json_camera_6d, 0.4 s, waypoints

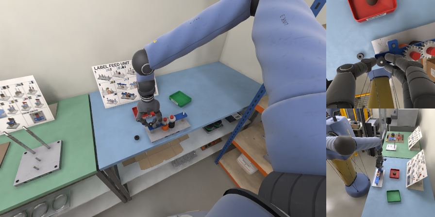R -72 83 731, 0 72 69, 99 -8 8, 20, tips 0 -22 176, 15 20 178, -15 21 178. Base. Camera 674, 0 -72 -70
{"arm": {"position": [-0.072, 0.083, 0.731], "rotation": [-0.112, -0.690, 0.715, 0.994, -0.078, 0.081], "gripper": 0.020, "thumb": [0.000, -0.022, 0.176], "index": [0.015, 0.020, 0.178], "middle": [-0.015, 0.021, 0.178]}, "base": [0.000, 0.000, 0.000]}

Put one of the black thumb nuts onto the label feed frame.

{"arm": {"position": [-0.072, 0.082, 0.732], "rotation": [0.628, -0.539, 0.561, 0.778, 0.437, -0.451], "gripper": 0.005, "thumb": [0.000, -0.016, 0.174], "index": [0.015, 0.017, 0.176], "middle": [-0.015, 0.015, 0.176]}, "base": [0.000, 0.000, 0.000]}
